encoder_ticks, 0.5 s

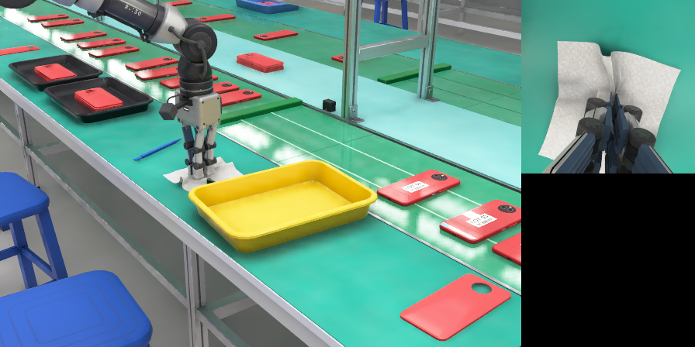R joints -32 92 29 0 59 -18, 582 347 770, 0 0 -100, -77 63 0, 3. Torso joints 127. Camera 919 -839 1303, -16 90 -41, 98 17 -1
1682,3092,2379,2048,2718,1838,3,127

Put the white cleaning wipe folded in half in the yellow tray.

1682,2997,2492,2048,2700,1838,0,127
